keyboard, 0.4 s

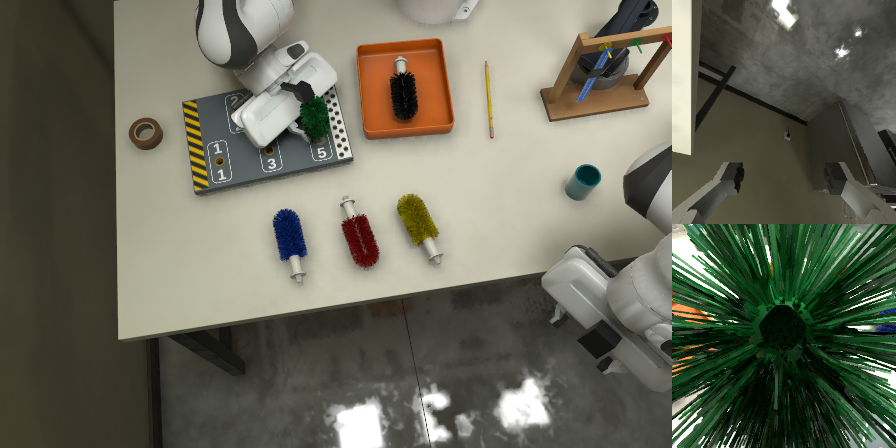R -96 962 568, 61 53 -59, -70 0 -72, 17. L 294 843 151, -34 91 -24, 66 5 -75, 70. Camera 1013, -5 93 37, 100 6 0

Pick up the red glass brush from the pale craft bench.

R> d5 w3 e27 x3
